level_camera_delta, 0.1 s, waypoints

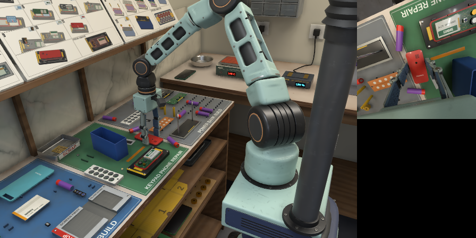R -129 597 982, -1 100 0, -56 0 -83, 56. Base. Camera 623, -2 47 88, 100 4 0

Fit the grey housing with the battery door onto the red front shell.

R499503499500500500500 B500500500
